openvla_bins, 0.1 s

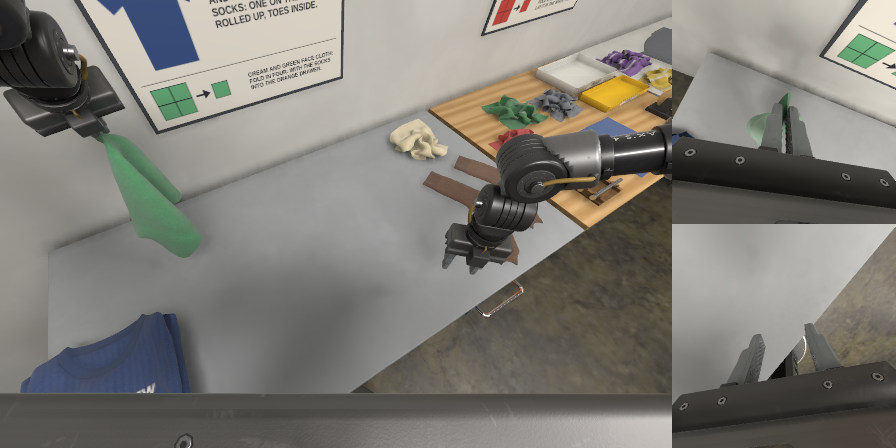R 281 95 643, 0 59 81, 97 19 -13, 50. L -412 -165 486, -39 8 92, 77 -52 37, 6. Base. Head 0 54. Camera 1535, 0 -58 -81

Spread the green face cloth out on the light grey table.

128 128 128 128 128 128 115 145 123 128 127 134 136 16 128 128 128 128 128
